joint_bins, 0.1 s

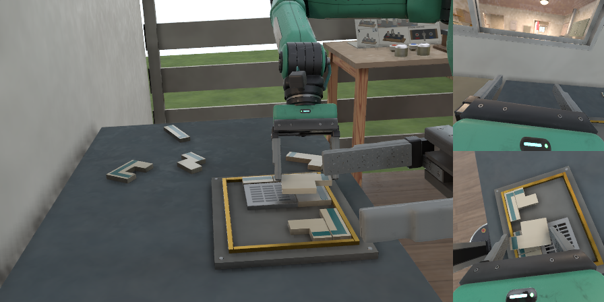R joints 90 33 -106 123 -101 44 5, 437 24 66, 2 54 -84, 100 -4 0, 88. L joints -13 29 43 142 -133 54 -1, 460 475 256, 100 4 -7, 4 -100 -7, 110. Torso joints 591. Base. Camera 539 797 414, 4 -93 -36, -100 -3 -5

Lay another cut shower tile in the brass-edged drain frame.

127 121 128 122 131 127 122 178 128 128 128 128 128 128 128 255 128 128 128 128
